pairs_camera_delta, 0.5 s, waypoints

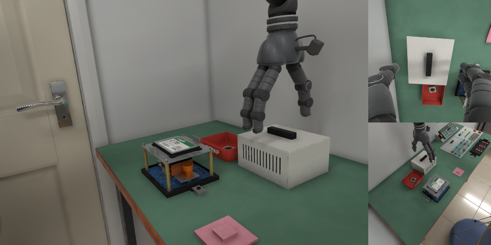R 215 -17 576, 8 96 25, -87 19 -46, 146, tips 0 -86 177, 15 83 178, -15 83 178. Camera 277, -8 -96 -25

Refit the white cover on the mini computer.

position x=+6 y=+59 z=+16 grip=+1 thumb thumb_x=+0 thumb_y=+0 thumb_z=+0 index index_x=+0 index_y=+0 index_z=+0 middle middle_x=+0 middle_y=+0 middle_z=+0
